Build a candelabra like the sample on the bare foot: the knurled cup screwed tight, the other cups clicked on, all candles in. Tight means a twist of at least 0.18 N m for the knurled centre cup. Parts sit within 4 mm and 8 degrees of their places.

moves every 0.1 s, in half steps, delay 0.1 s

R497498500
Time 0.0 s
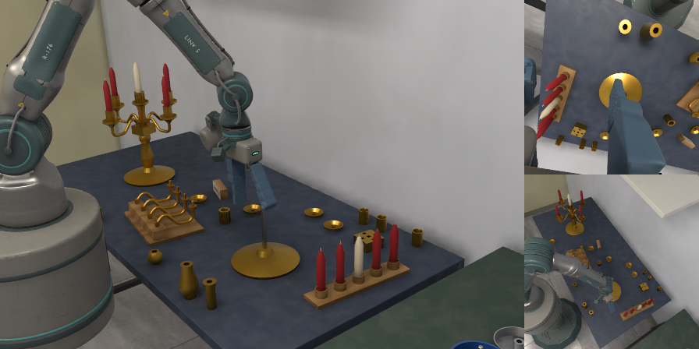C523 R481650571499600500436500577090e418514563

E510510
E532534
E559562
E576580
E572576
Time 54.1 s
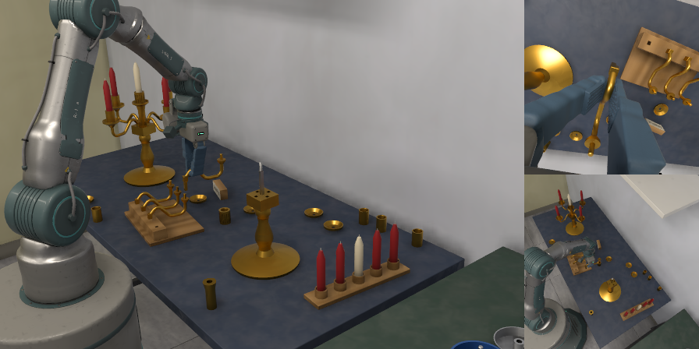C523 R448658634496600498447499585009e409540569

R607452455500494496500
R609456454499494497500
R610462454499494497500
R611468452501494496500
R605474454501494496500
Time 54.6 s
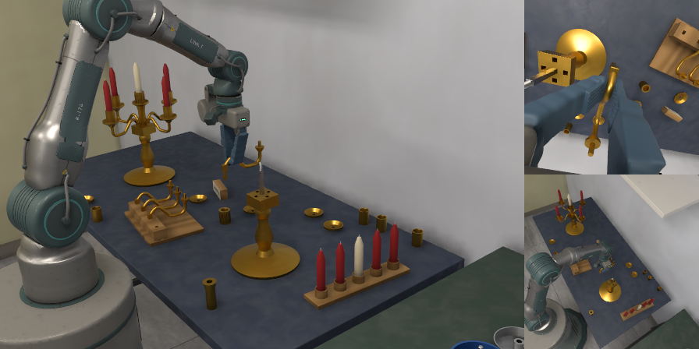C523 R476647623497600499442499582009e417539563

R598480457500494497500
R585490466
R569502472500498497500
R547514481
R528520486
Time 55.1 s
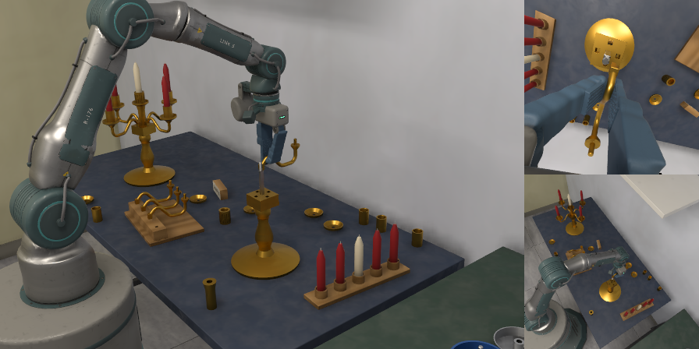C523 R498645614499600499439500580009e427543561

R512514494
hold
hold
hold
hold
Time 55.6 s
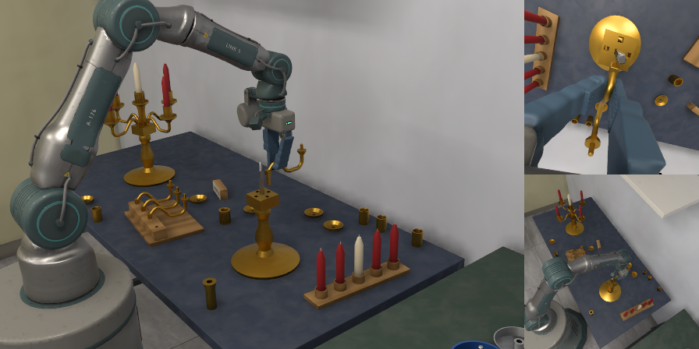C523 R501648613499600499439500580009e430545562

hold
R497496500
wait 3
R497508500500498500500
R497516500
R497518500
R498512499503498500500
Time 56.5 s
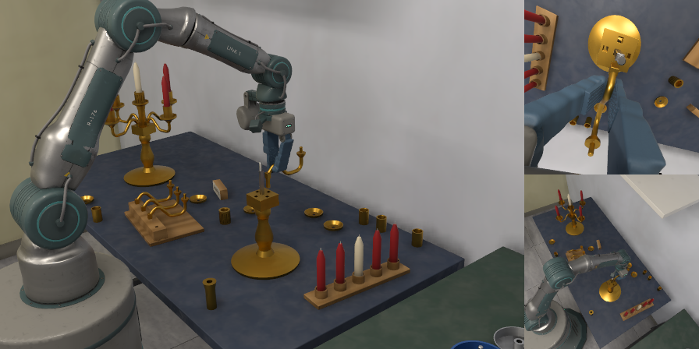C523 R500650613499600499439500579009e431545563

hold
hold
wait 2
R497500500
R497504500
R498508499
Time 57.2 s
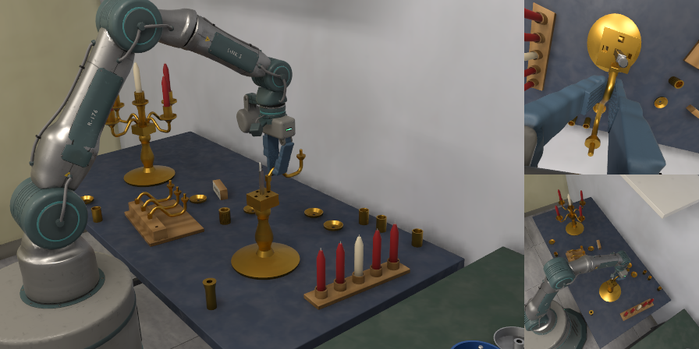C523 R500652613499600500438499579009e431546563

R498508499
R498510499
R498510499
R498510499
R498508499
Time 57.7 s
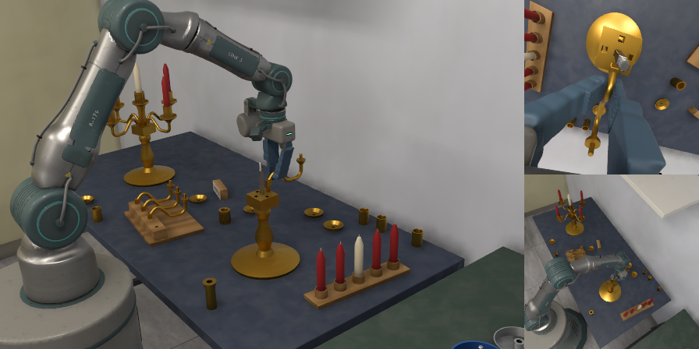C523 R500655613499600500438499579009e432546563

R497508500
R497508500
R498508499
R498508499
R498508499
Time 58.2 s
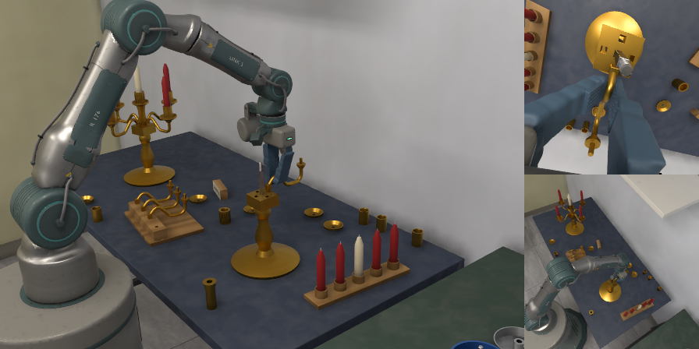C523 R500658613499600500438499578009e433547564

hold
R498496499
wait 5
R498496499500500500512
R497498500
hold
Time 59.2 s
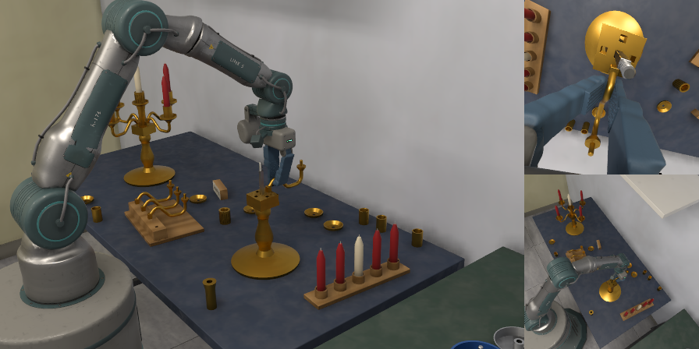C523 R500659613499600500438499579009e433547564

hold
hold
hold
R497478500
R496458502
R493444502
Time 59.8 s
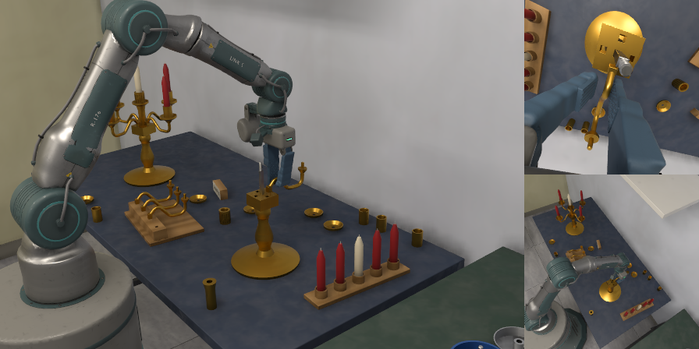C523 R500657613499600500438499579021e433547564

R493442502498498499500
R481446508498480499500
R466456517500460500500
R453480523501442498500
R451500524501432499500
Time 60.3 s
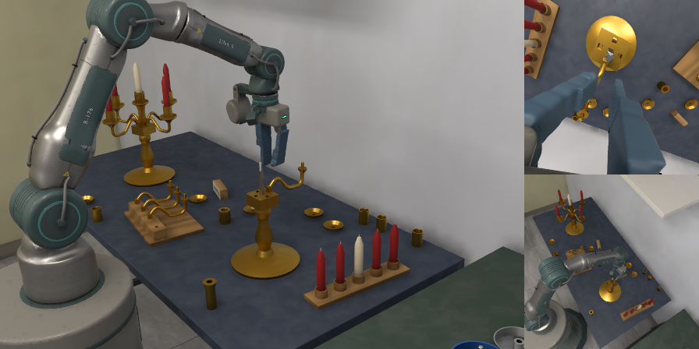C523 R495645616500600500425500566021e427543562

R451514522500426500500
R455516522500426500500
R456516520503428501500
R457516518502428501500
R460518517502428500500
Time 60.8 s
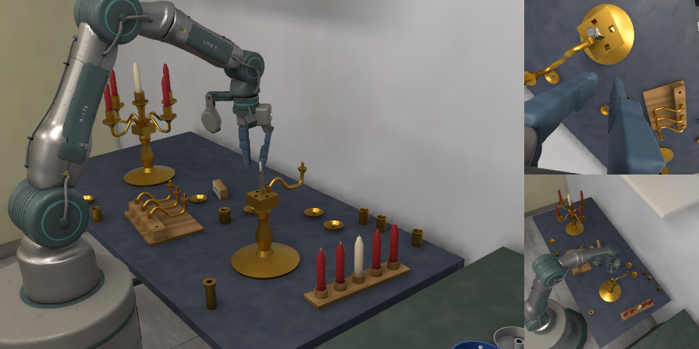C523 R484648622500600501400500507021e422541563

R462518518502428500500
R461516519502426500500
R462516517502426501500
R461516516502428501500
R461516517499428502500
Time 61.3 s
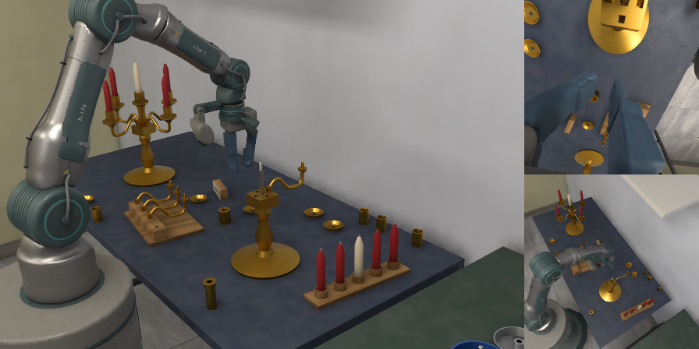C523 R474653627499600502416500445021e419541565

R461514518500428503500
R459516519501426501500
R458516518501426502500
R457516518501428502500
R458514520501428502500
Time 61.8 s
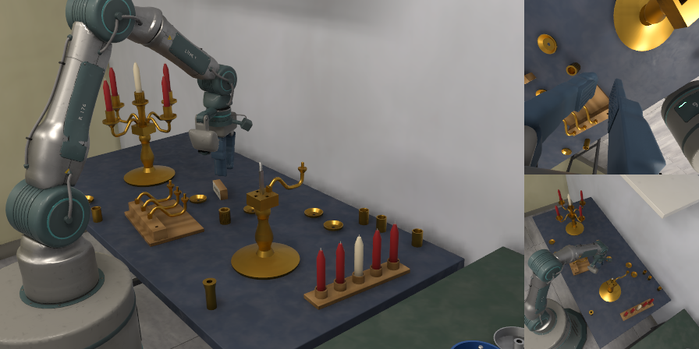C523 R464658632497600501467500406021e417541568

R457516518501428502500
R454516521500426502500
R450516523500428502505
R438520529500436502500
R423524536500446500500
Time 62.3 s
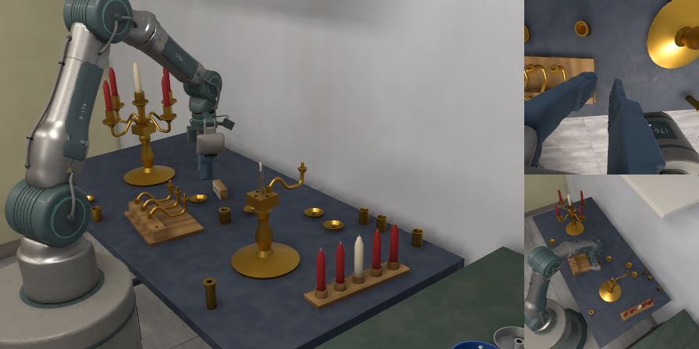C523 R453663638495600498530500405026e414543573

R406530546500468500500
R392532552502488501500
R391534554
R397538550
R419544539
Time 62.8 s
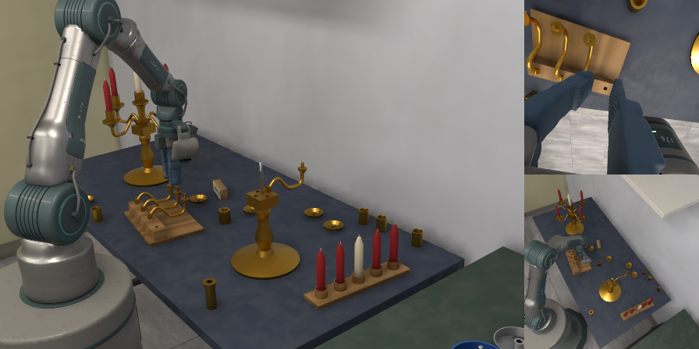C523 R428671650496600497548499413026e406545582

R442550525
R467548514
R484540505
R494522499
R499506497
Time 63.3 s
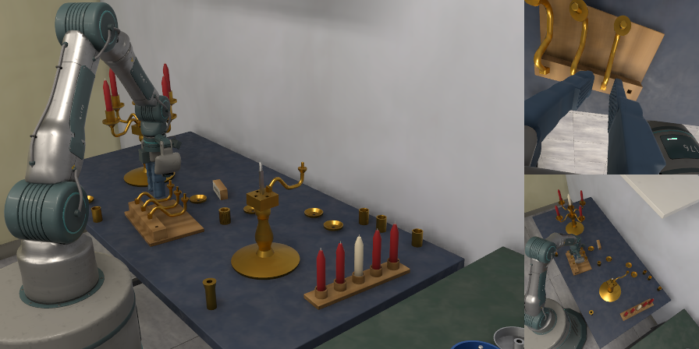C523 R417683656496600497548499412026e402551591

hold
hold
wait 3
R502496496
hold
hold
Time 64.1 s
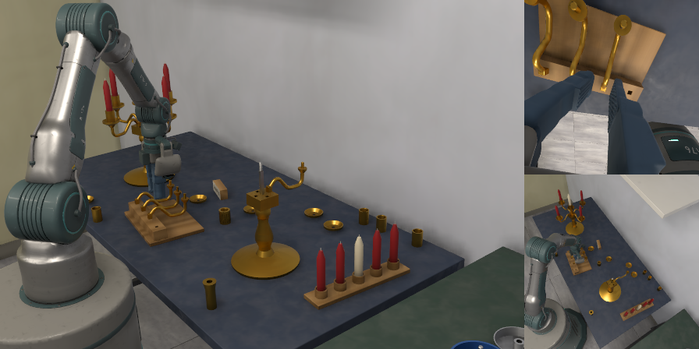C523 R417684655495600497548500412026e402551592

hold
R497518496
R494538494
R493554496
R494552499
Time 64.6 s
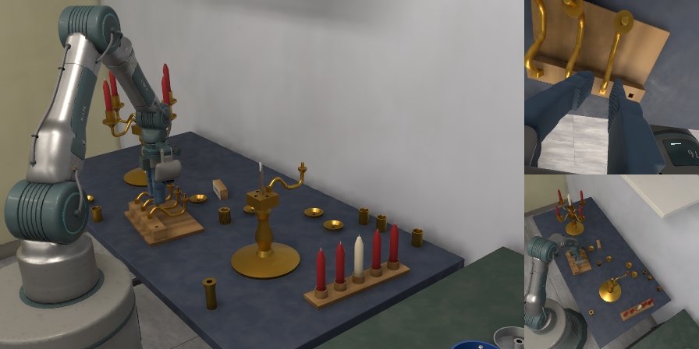C523 R416689655495600497548500412026e403553594

R496544500
R496530500
R497512501
R497502501
hold
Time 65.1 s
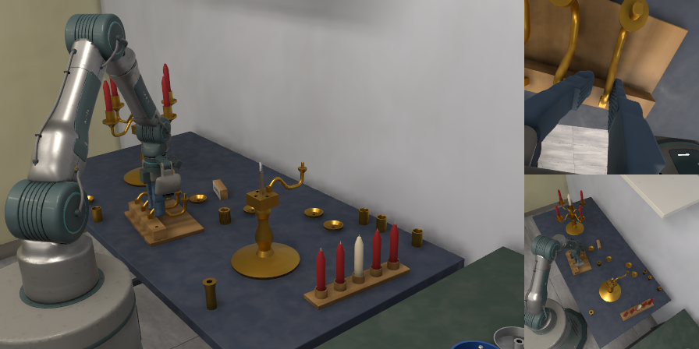C523 R415698656495600497548500412026e404558599

hold
R499498497500500500474
hold
hold
hold
hold
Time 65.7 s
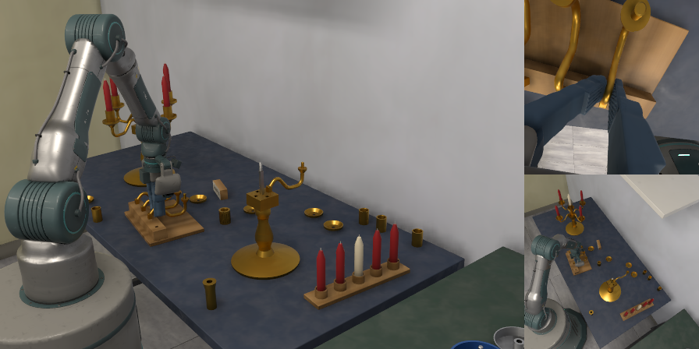C523 R415698656495600497548500412010e404558600

hold
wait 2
R501482498
R501468498
R501458498
R499460497
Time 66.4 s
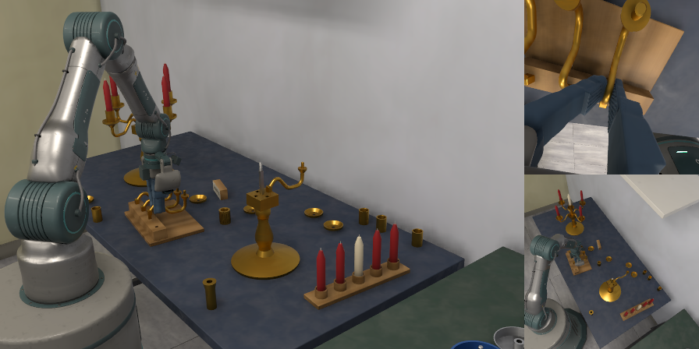C523 R415694656495600497548500412009e403557598

R498462499
R498466499
R501476498
hold
hold
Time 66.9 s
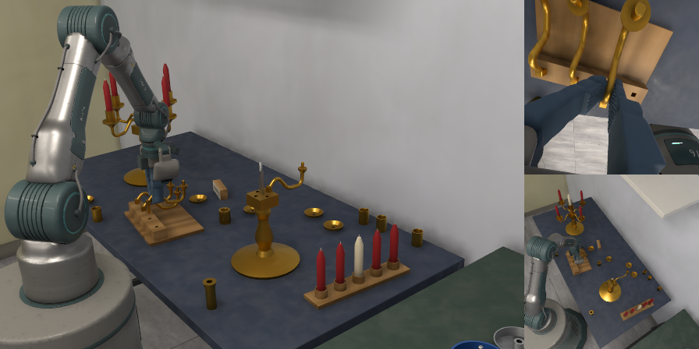C523 R415687656495600497548500412009e402553594

hold
R508478489501506498500
R521458479501516498500
R537450465501534498500
R551456456500552500500
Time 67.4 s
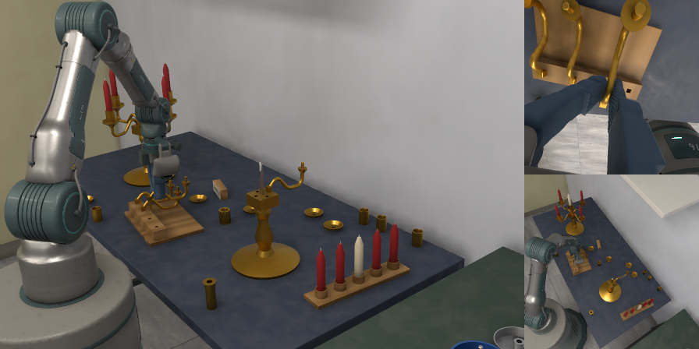C523 R418682653496600498541500409009e402551591

R557462450500564500500
R559464448501568498500
R555468448500570498500
R554468452498570498500
R552470455498572498500
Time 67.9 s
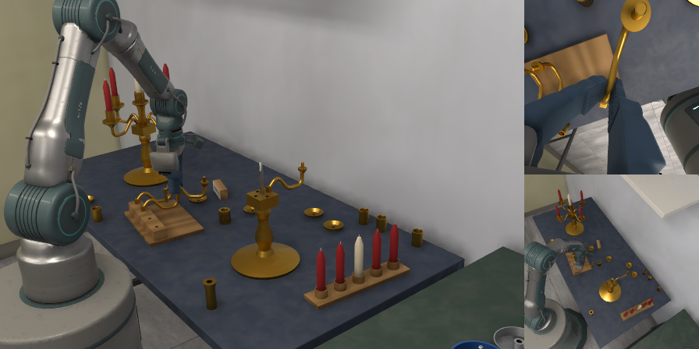C523 R432674641496600501484500401009e407544578

R550470456498572498500
R549470454499570498500
R549470455499570498500
R548470457499570498500
R546470459499570499500
